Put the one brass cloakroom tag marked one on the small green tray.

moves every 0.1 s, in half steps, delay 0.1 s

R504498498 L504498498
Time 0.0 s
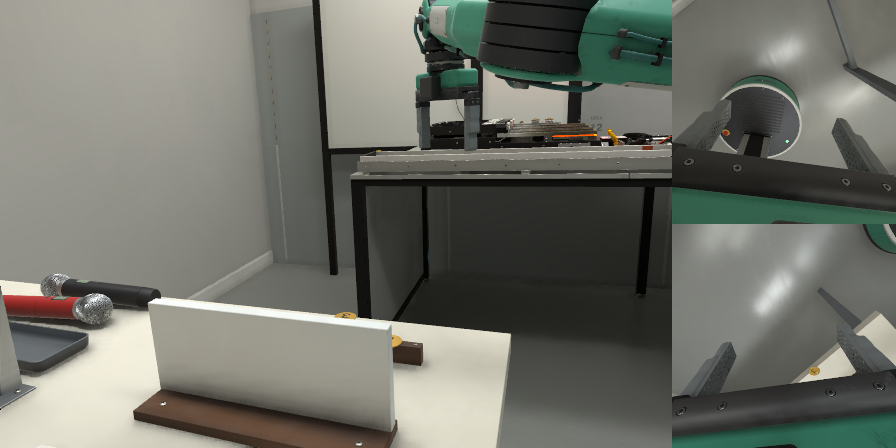C513 R547522476500600500549500413110e552483385 L578535293500600500452501588110e628500217

B499495504
B497483512
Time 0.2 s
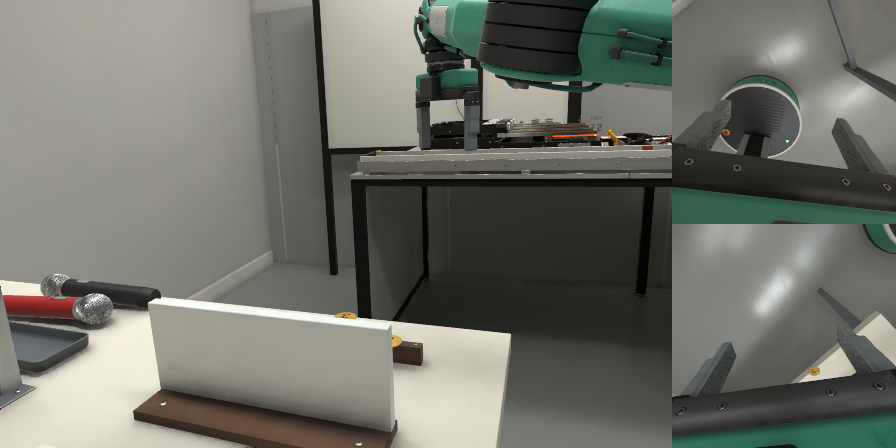C513 R547522476501600500549500413110e552483385 L578535293501600500452501587110e628500217

R501498502 B495467524
L499498507 B494455532
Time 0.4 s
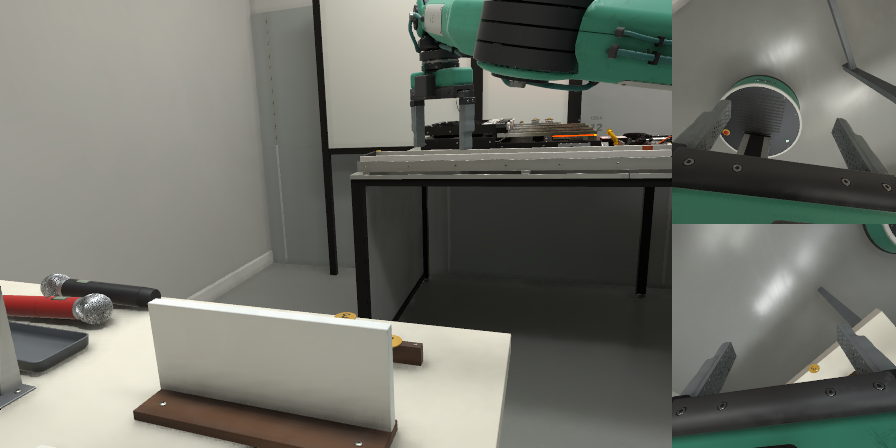C513 R543521476500600501551500414110e550483386 L578535294500600500450500586110e628500219

B493450536
B493451535
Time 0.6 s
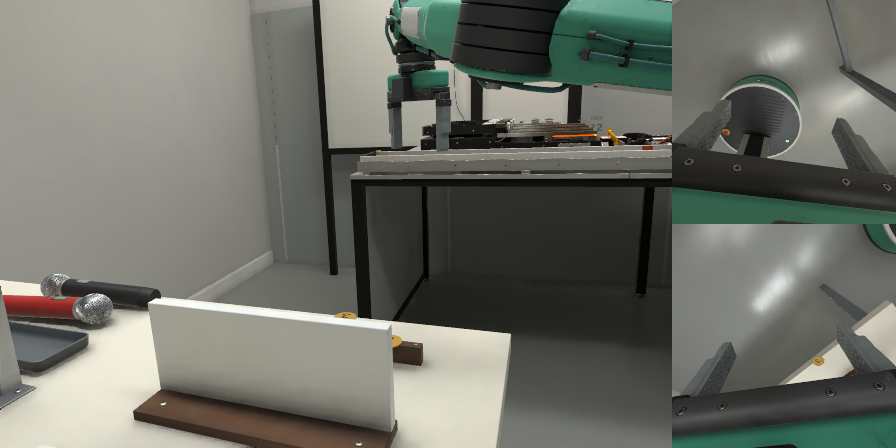C513 R532522478500600500555500417110e545483388 L576535298501600500445501584110e630500225

B494460529
B496475519
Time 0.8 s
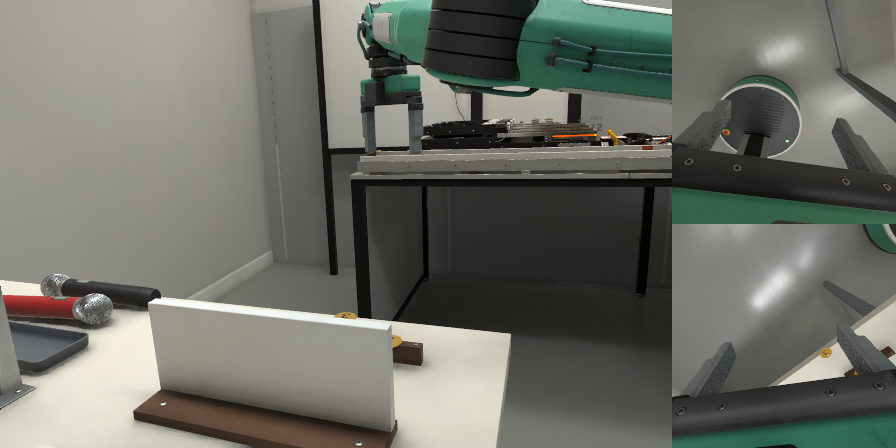C513 R521523480501600500559499419110e539483390 L574535303501600499441501581110e632500232

hold
hold
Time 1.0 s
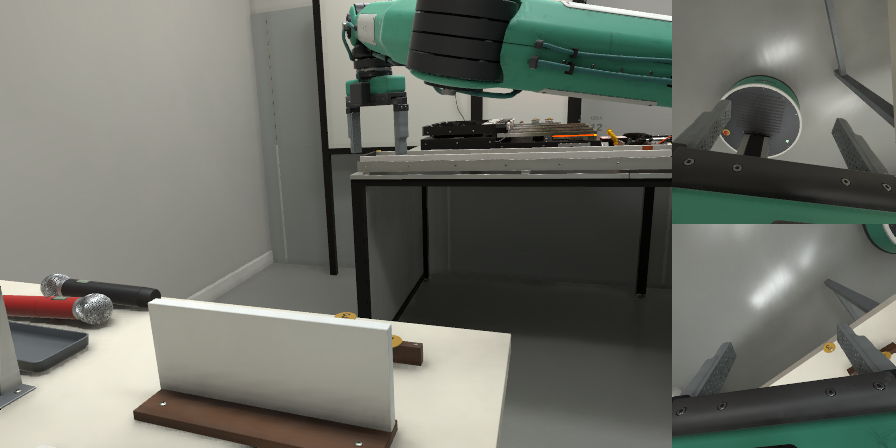C513 R516522480501600500561500421110e535483390 L573535304501600499439501580110e634500235

hold
hold
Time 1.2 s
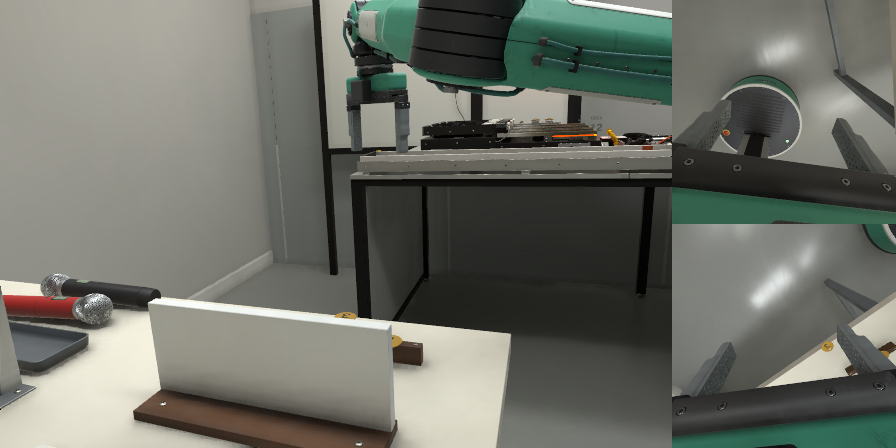C513 R517521478500600500561500421110e535483390 L574535302501600500439500580110e635500235

hold
hold
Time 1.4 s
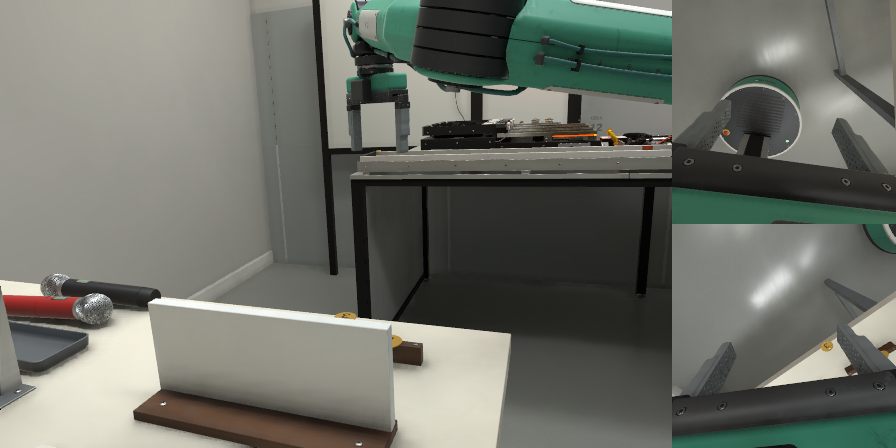C513 R517522479501600500561500421110e535483390 L574535303501600500439501580110e634500235

hold
hold
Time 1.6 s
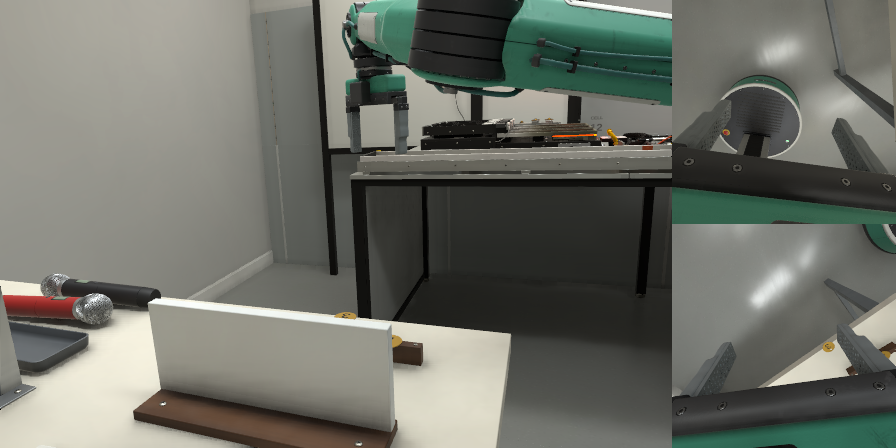C513 R517522480501600500561500421110e535483390 L574535303501600500439501580110e634500235

R504498498500466500500e507464497
R503500501500432500500
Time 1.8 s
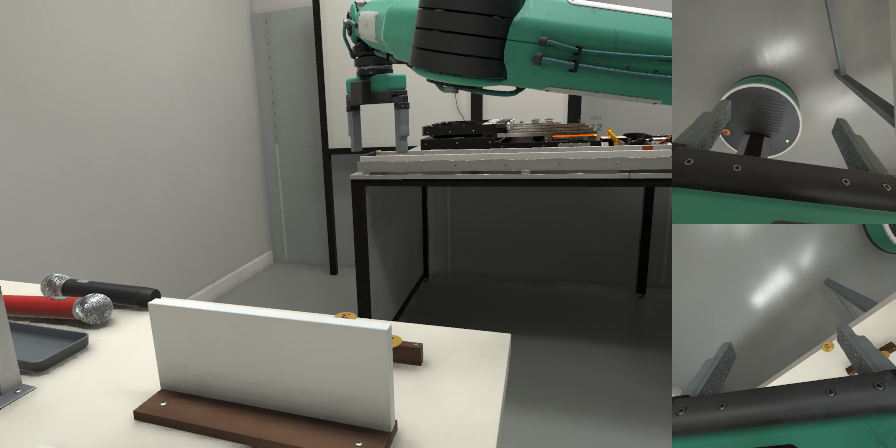C513 R517522479501600500563500422110e535483390 L574535303501600500439501580110e634500235

R503496501500406500500
R504496500500394500500 L503498501
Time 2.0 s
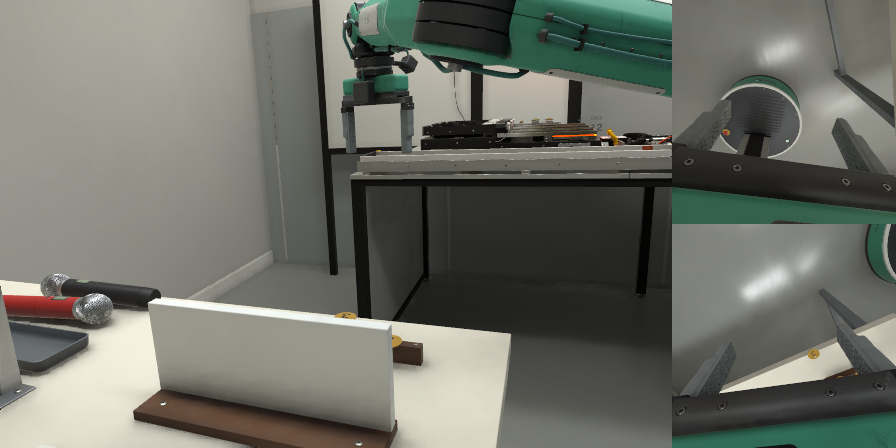C513 R517522479501600500583500444110e536478390 L574535303501600500439501580110e634500235

R502498499500388500500
R504498498500388500500
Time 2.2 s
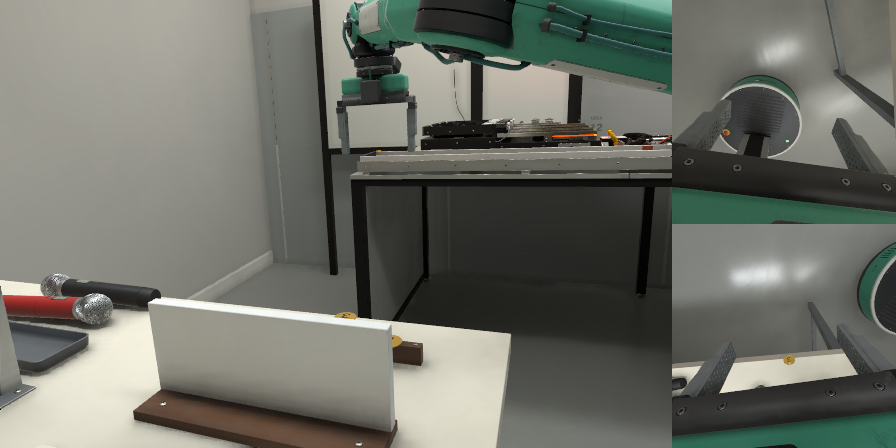C513 R517522479501600500598499480110e537475390 L574535303501600500439501580110e634500235

R504498498500386500500
R504496500498386501500
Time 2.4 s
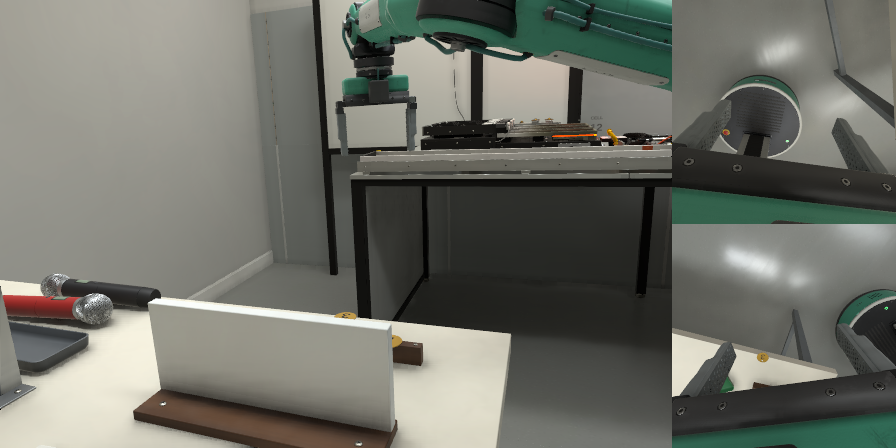C513 R517522479501600500598499521110e538473389 L574535303501600500439501580110e634500235

R503498501498388501500
R503498501498388501500
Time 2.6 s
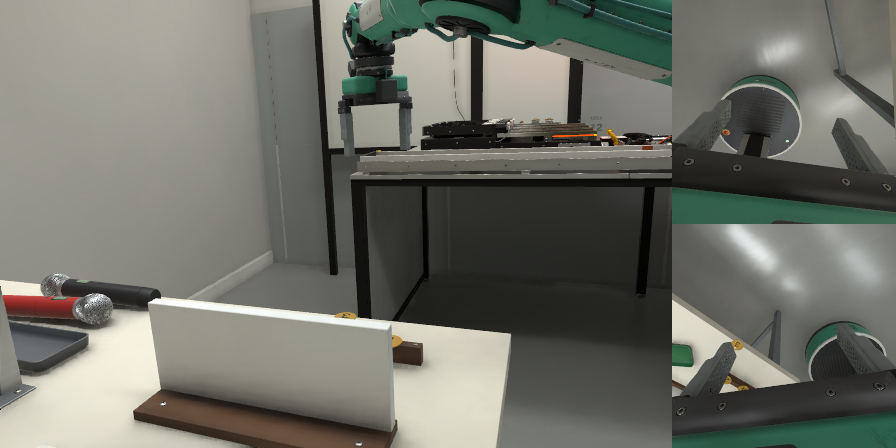C513 R517522479501600500582499558110e539469390 L574535303501600500439501580110e634500235

R504498498501392502500
R503498492500404504495
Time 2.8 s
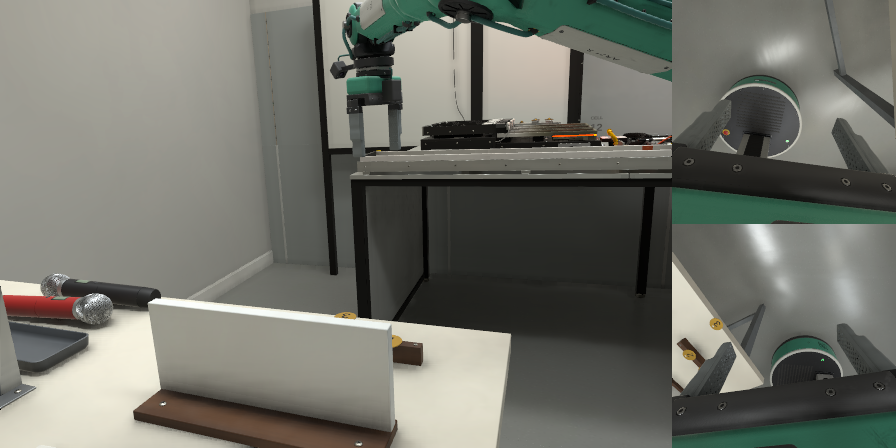C513 R517522480501600500552500585110e540466390 L574535303501600500439501580110e634500235

R498508466496434511500
R493516438493460518494
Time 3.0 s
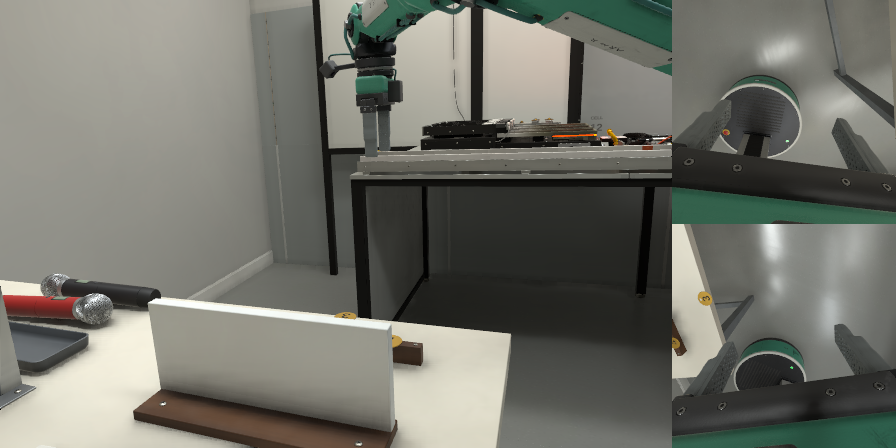C513 R517522478499600499522501598105e541462390 L574535303501600500439501580110e634500235

R491522419488472523500
R491522413487476525494
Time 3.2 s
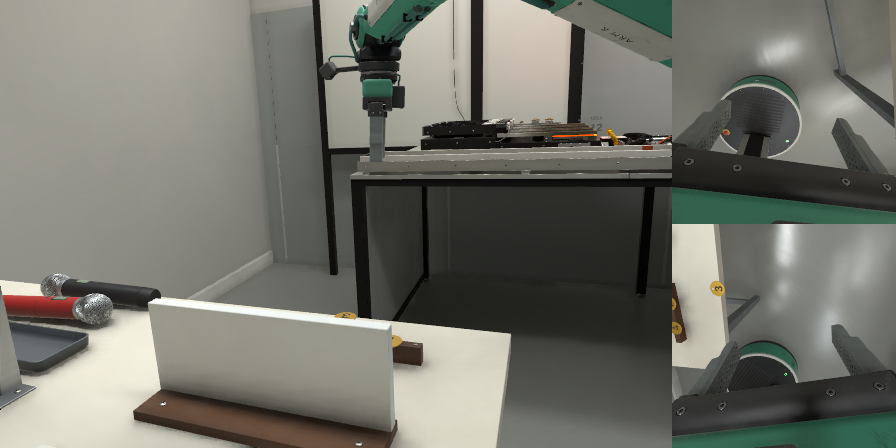C513 R516525471492600496510505599099e543459386 L574535303501600500439501580110e634500235

R491524413487476525500
R490524411487474525494
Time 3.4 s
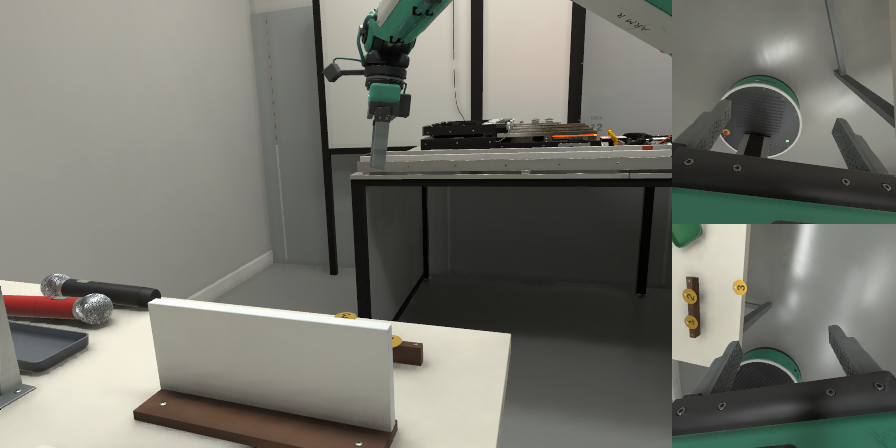C513 R514528461484598490500511599093e546456381 L574535303501600500439501580110e634500235

R490524411485474526500
R492522410485474526494
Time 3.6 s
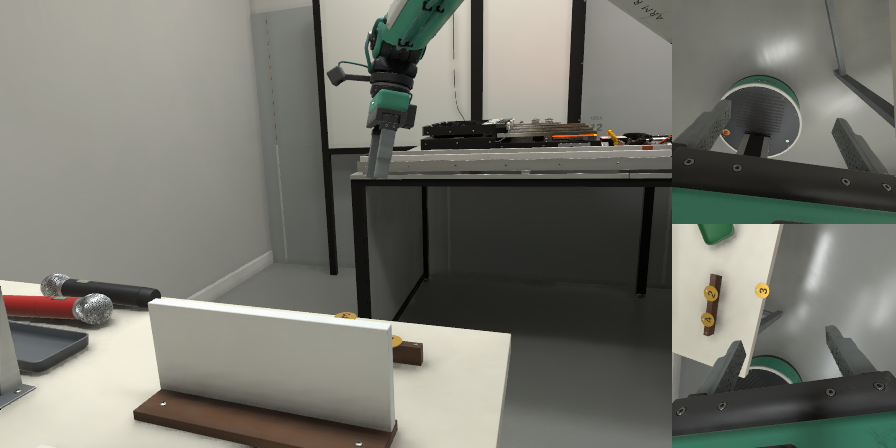C513 R513530452477596483490515598087e548453376 L574535303501600500439501580110e634500235

R494522411485474526500
R492522410487474525494
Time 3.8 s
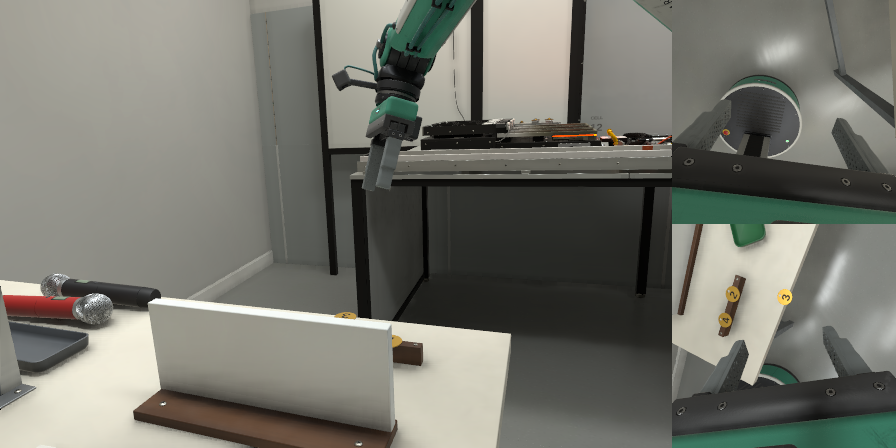C513 R512533443470592475479519596081e551450374 L574535303501600500439501580110e634500235

R492522410487474525500
R493522412487474525494
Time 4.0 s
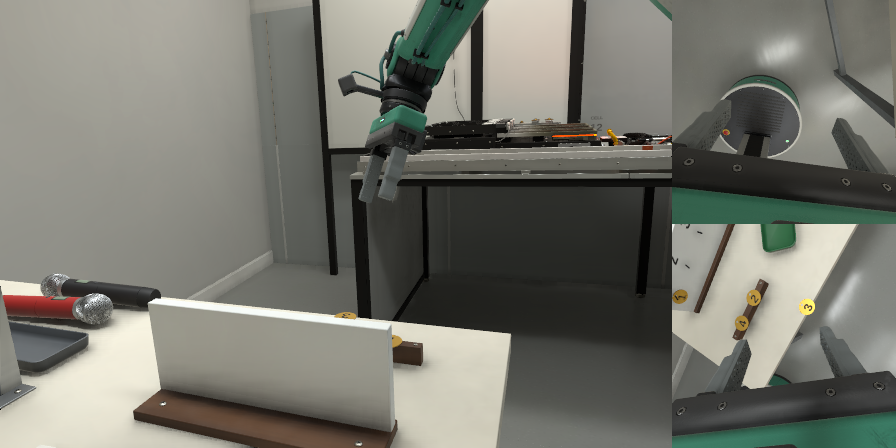C513 R511536433464588468468521593075e553447371 L574535303501600500439501580110e634500235

R494520411485474526500
R494522411485474526494e508490499
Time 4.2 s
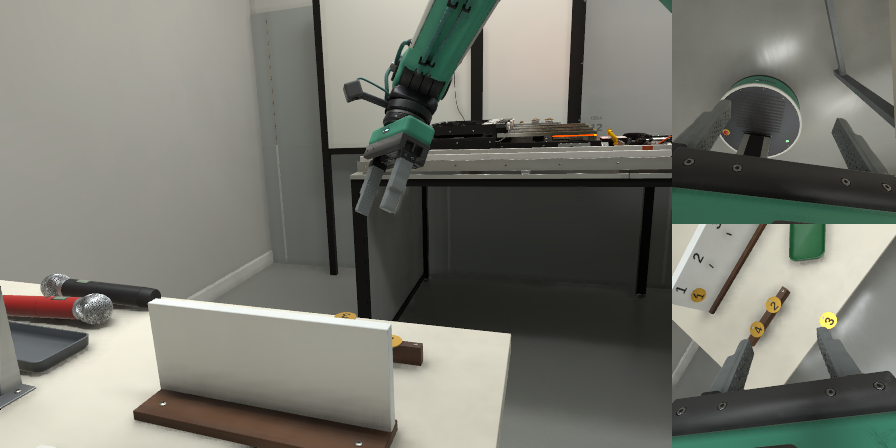C513 R510538424460583460458522588069e555446370 L574535303501600500439501580110e634500235

R494522411485474526500e503494501
R494520411485474526495
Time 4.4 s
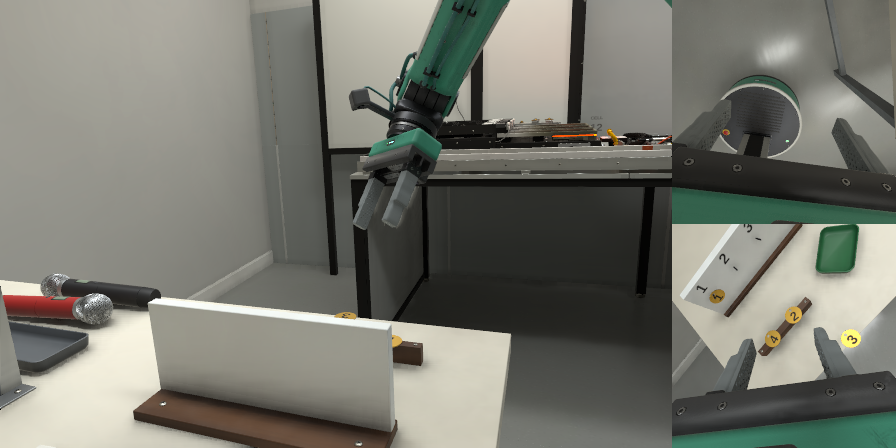C513 R509541415456576452448522582063e556445369 L574535303501600500439501580110e634500235

R496520410487474525500
R496520410487474525495
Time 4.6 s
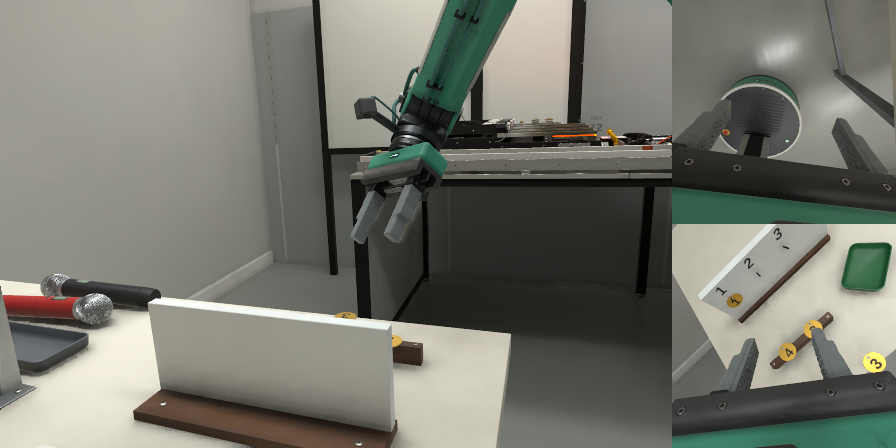C513 R508543405455570444438520576058e556444369 L574535303501600500439501580110e634500235

R496520410485474526500
R495522413485474526500
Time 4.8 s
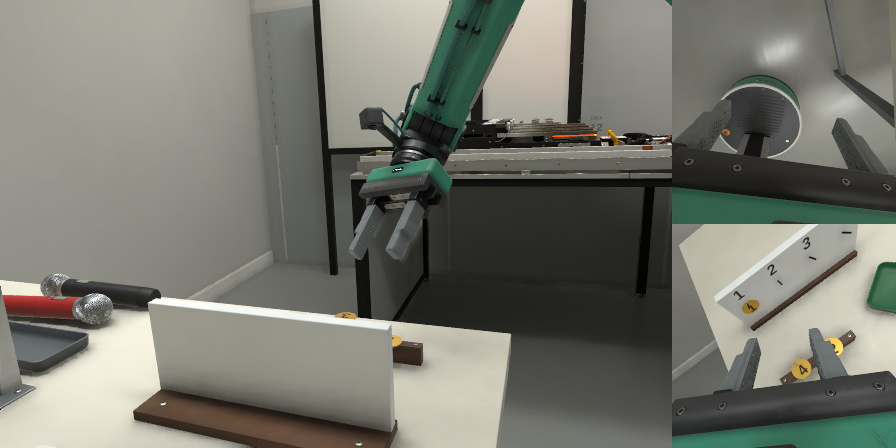C513 R508546396454563437430518569053e556446368 L574535303501600500439501580110e634500235

R493526418487474525500
R493532423487474525500e475538507
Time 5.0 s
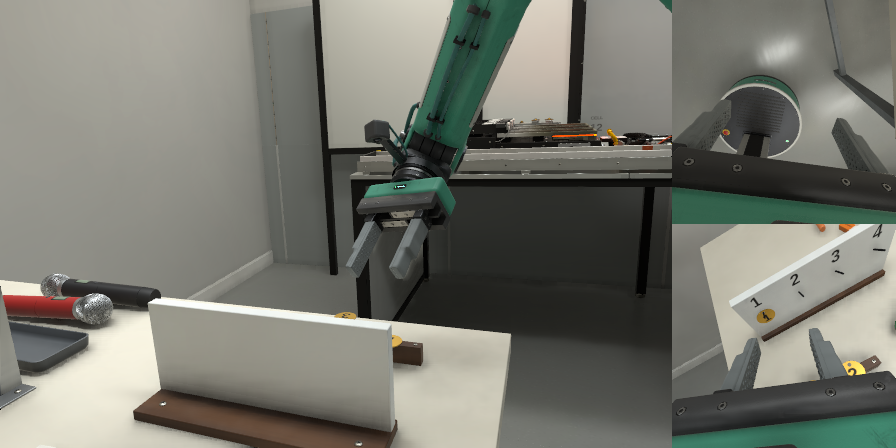C513 R507549387455555430422514561053e554448368 L574535303501600500439501580110e634500235

R490540430485472526500
R487544440487474525500
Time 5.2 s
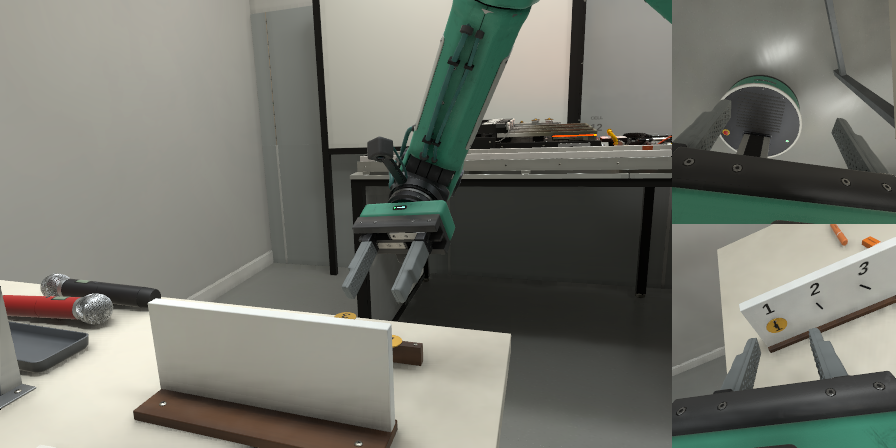C513 R506552378458547423415510552053e552451368 L574535303501600500439501580110e634500235

R488542451488478523500
R491536458490482517500e475562493
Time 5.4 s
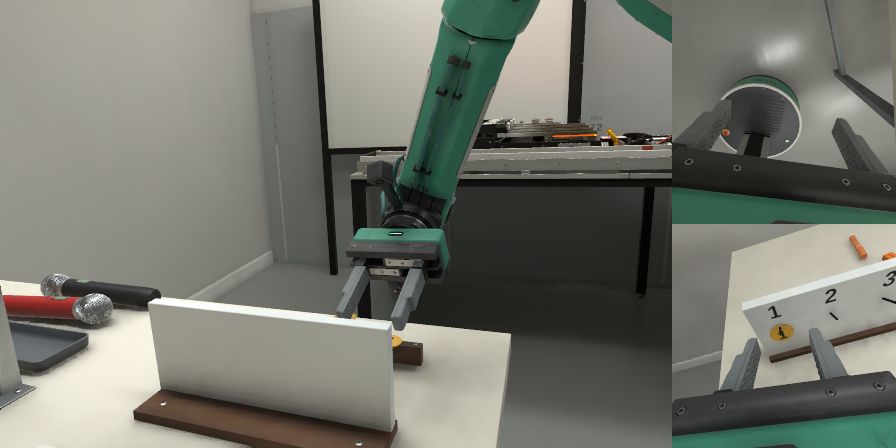C513 R504557373461540417410504544053e548457370 L574535303501600500439501580110e634500235

R496520476494488511500e486546487
R501506491
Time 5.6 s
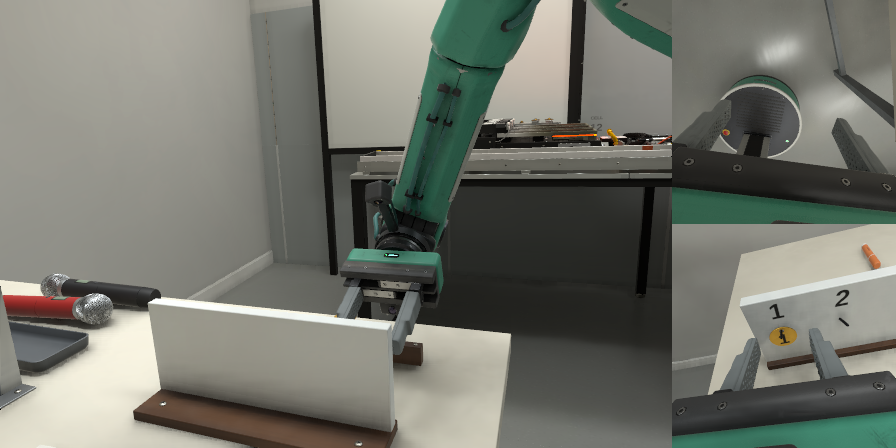C513 R503561369464535413408500538053e545463369 L574535303501600500439501580110e634500235

hold
hold
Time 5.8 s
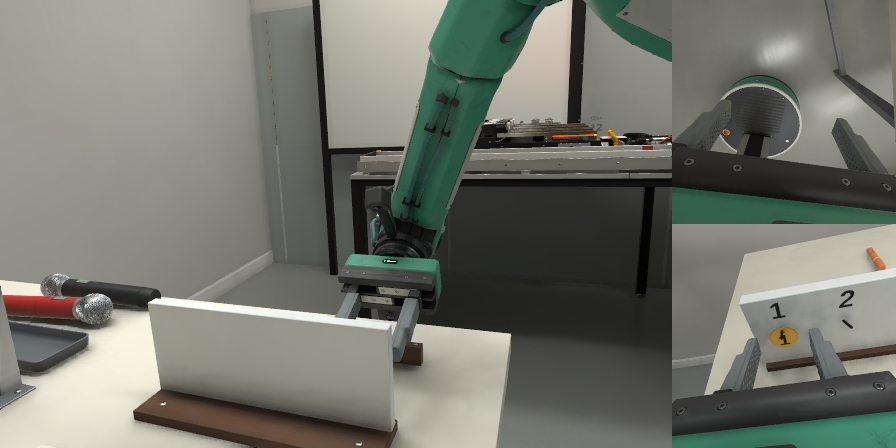C513 R503562368465534413407499537053e545466368 L574535303501600500439501580110e634500235

hold
hold
R504496498
